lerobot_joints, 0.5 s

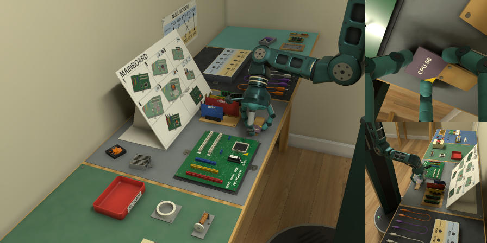R joints -23 -5 96 39 -100 79, 285 162 19, 1 0 -100, 61 -79 1, 45, tips 0 -28 151, 28 16 152, -28 16 152. Torso joints 811. Base. Camera -546 805 723, 77 -35 -54, -45 -89 -7
{"j1.pos": -23.3, "j2.pos": -4.7, "j3.pos": 95.7, "j4.pos": 38.9, "j5.pos": -99.9, "j6.pos": 79.3, "grip.pos": 31, "thumb_x.pos": 0.0, "thumb_y.pos": -28.0, "thumb_z.pos": 151.2, "index_x.pos": 28.0, "index_y.pos": 16.2, "index_z.pos": 152.2, "middle_x.pos": -27.9, "middle_y.pos": 16.1, "middle_z.pos": 152.3, "t1.pos": 811.1, "forward.pos": 0.0, "left.pos": 0.0, "turn_left.pos": 0.0}

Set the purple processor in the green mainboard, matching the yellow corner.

{"j1.pos": -24.7, "j2.pos": -8.6, "j3.pos": 104.4, "j4.pos": 36.4, "j5.pos": -106.7, "j6.pos": 59.4, "grip.pos": 20, "thumb_x.pos": 0.0, "thumb_y.pos": -22.5, "thumb_z.pos": 149.3, "index_x.pos": 14.9, "index_y.pos": 8.7, "index_z.pos": 147.7, "middle_x.pos": -14.8, "middle_y.pos": 8.6, "middle_z.pos": 147.7, "t1.pos": 811.1, "forward.pos": 0.0, "left.pos": 0.0, "turn_left.pos": 0.0}
